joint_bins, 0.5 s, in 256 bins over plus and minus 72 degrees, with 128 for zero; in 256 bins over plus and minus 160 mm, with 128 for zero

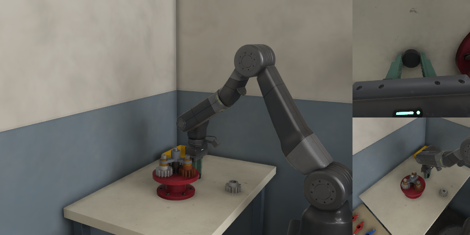R joints 18 43 81 0 57 -11, 543 -228 815, 0 0 -100, 12 99 0, 35. Torso joints 349. Base. Camera 103 1085 1347, 36 -91 -21, -93 -37 -1

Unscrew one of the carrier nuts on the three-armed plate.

128 128 128 128 128 128 109 128 128 128 128
